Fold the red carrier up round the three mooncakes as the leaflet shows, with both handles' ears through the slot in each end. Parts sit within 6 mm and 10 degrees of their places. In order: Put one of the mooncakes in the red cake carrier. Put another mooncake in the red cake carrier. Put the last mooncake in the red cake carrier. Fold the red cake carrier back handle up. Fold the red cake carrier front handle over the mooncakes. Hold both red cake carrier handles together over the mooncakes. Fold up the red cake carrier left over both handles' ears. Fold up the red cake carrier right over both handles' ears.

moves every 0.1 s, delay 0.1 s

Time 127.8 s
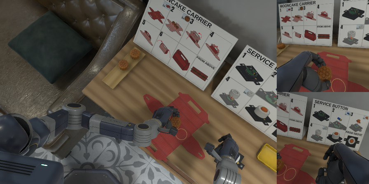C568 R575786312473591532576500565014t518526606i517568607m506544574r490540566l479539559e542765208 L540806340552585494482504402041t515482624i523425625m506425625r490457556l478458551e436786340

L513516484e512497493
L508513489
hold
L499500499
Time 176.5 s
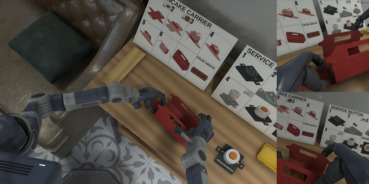C568 R558797334480590539575488565084t515494625i523593625m507592625r490540566l479539559e555727224 L524818360543583464425511435032t516477624i524430625m507429625r490460566l478460560e404784350

R496500497i500495500m500495500
R495501495t501500500i500495500m500495500 Lt498499501i500502500m499502500
R494502495500500499500i500495500m500495500 Lt500489499i499506499m499505499r500500498l501500498
R494502496i500495500m500495500 Lt501482496i499509498m499509497r500500497
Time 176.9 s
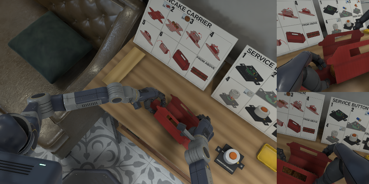C568 R556798333475591534576496565080t515492624i523587625m507587625r490540566l479539559e555721227 L524818360543583464425511435032t516477623i524430625m507429625r490460566l478460560e404785350

R495502496500500499500i500495500m500495500 Lr500500497l501500497
R495502496i500495500m500495500 Lt499509502i501494501m500498501r500500502l500501501
R494501495500500498500t499500500i500495500m500495500 Li501492502m500497503r500500502l500500502
R493501495i500495500m500495500e500501498 Lm500496503l500500502
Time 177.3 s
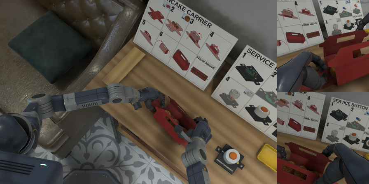C568 R555799332477591534575495565074t516492624i523581625m507581625r490540566l479539559e555723225 L524819360544583465425512435014t516464621i523436624m507432623r490460564l479461557e404785350

R494502496i500495500m500501500e500500499 Lt498509502m499496503r500500501l500500501
R495502497499500499500i500495500e500503500 Lt497508501
R496501496i500495500e500504498 L499504499t497508501
R496502497t500507501i500498499m500495499e500503499 L497499500t497509501m499496502
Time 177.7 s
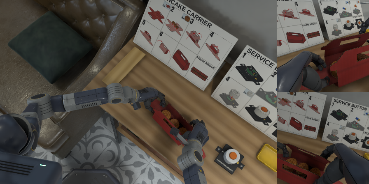C568 R552799330479592534575493565071t515491624i523575625m507579626r490540566l479539559e555725223 L524818360544583465425512435027t517473624i524430625m506431625r490460566l479461560e404786350

Rt500521503i499493498m499489497r500501498l500501498 L495493503t497508501m500495502
R499501499t501532503i499488497m499484496r500500497l501500497 L494489505501500502500t497505501
Rt501529501i499486497m499487496r500500497l501501497 L493487506502500503500t499499500m500501499
R499501499t501522498i499490498m500489498r500500497l501501497 L493491506505500506500t501496500m500503499
